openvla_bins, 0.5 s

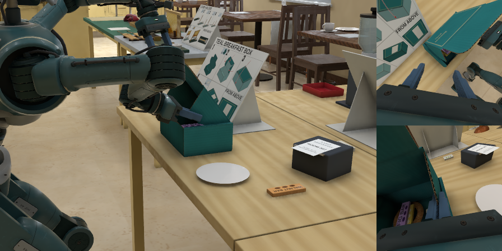R 25 -26 1476, 88 29 39, 28 34 -90, 3. L -83 -240 1662, 36 93 2, -62 25 -74, 66. Base. Camera 543, 0 -95 -31

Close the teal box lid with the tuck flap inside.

128 128 128 128 128 128 9 162 112 83 140 188 155 152 128 128 128
